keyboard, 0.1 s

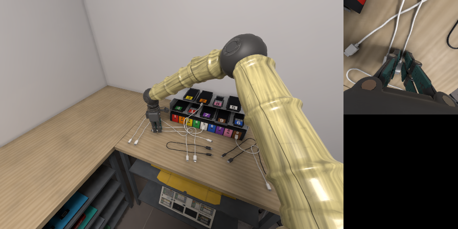R -88 629 672, 8 100 0, -5 0 -100, 15. Base. Head 1 38. Camera 648, 0 61 79, 100 0 0

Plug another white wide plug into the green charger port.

> r12 x14
